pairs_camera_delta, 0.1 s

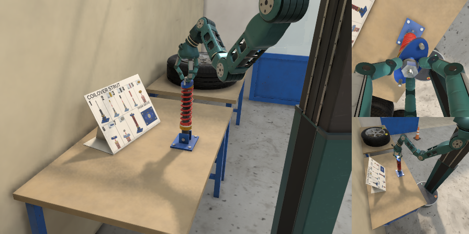R 55 -183 1401, -2 91 42, 94 16 -30, 34, tips 0 -25 152, 22 13 152, -22 13 152. Base. Camera 1450, 2 -91 -41

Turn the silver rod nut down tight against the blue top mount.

position x=+0 y=-1 z=+1 rotation rx=+0.4 ry=-26.2 rz=-11.8 grip=-8 thumb thumb_x=+0 thumb_y=+5 thumb_z=+0 index index_x=-4 index_y=-2 index_z=+0 middle middle_x=+4 middle_y=-2 middle_z=+0 | base forward=+0 left=+0 turn_left=+0.0
